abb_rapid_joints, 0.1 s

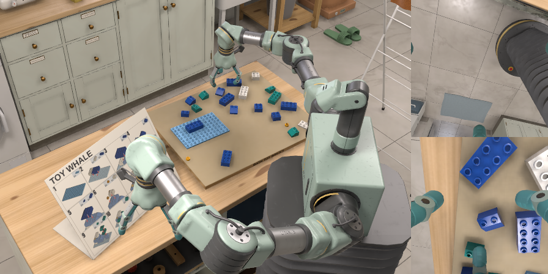R joints 91 82 -95 64 -124 98 26, 391 -719 958, 4 -12 -99, -29 95 -13, 86, tips 0 -51 147, 44 25 147, -44 26 147. L joints 123 36 -103 87 -107 123 -83, 507 219 1199, 0 0 -100, 0 -100 0, 142, tips 0 82 147, 71 -41 147, -71 -41 147. Torso joints 391. Base. Camera 300 1015 2253, 7 -73 -68, -99 -10 1
T_ROB_R: MoveAbsJ [90.7,81.6,-95.2,63.5,-123.8,97.8,25.6], vmax, fine, tool0;
T_ROB_R: g_MoveTo 85.6;
T_ROB_R: Set_thumb [0.0,-50.7,146.7];
T_ROB_R: Set_index [44.2,25.1,146.6];
T_ROB_R: Set_middle [-44.0,25.6,146.7];
T_ROB_L: MoveAbsJ [123.1,36.4,-102.6,86.6,-106.8,122.9,-83.3], vmax, fine, tool0;
T_ROB_L: g_MoveTo 142.1;
T_ROB_L: Set_thumb [0.0,82.0,146.6];
T_ROB_L: Set_index [71.1,-41.1,146.5];
T_ROB_L: Set_middle [-71.1,-41.0,146.5];
Set_torso [391.3];
Set_base [0.0,0.0,0.0];

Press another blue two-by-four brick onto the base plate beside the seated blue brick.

T_ROB_R: MoveAbsJ [93.6,78.9,-100.9,50.2,-120.1,95.8,24.7], vmax, fine, tool0;
T_ROB_R: g_MoveTo 86.1;
T_ROB_R: Set_thumb [0.0,-50.9,146.7];
T_ROB_R: Set_index [44.6,25.2,146.6];
T_ROB_R: Set_middle [-44.3,25.8,146.7];
T_ROB_L: MoveAbsJ [123.2,36.4,-102.7,86.4,-106.7,123.0,-83.5], vmax, fine, tool0;
Set_torso [390.5];
